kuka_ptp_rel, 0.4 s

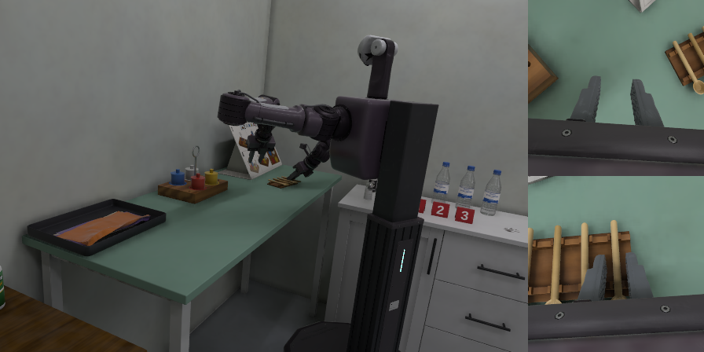R joints 100 24 -124 113 -36 -43 -34, 523 -10 26, 67 24 -71, 33 -94 0, 21. L joints 113 77 -108 136 -66 -17 -47, 459 239 140, 53 -12 -84, -21 -98 0, 33. Torso joints 714. Base. Camera -935 1079 489, 82 -52 -25, -52 -85 8

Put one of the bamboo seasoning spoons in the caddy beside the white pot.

R: PTP_REL {A1 -0.16, A2 -0.11, A3 -0.08, A4 -0.31, A5 0.19, A6 0.09, A7 -0.19}
R: GRIP(0.1)
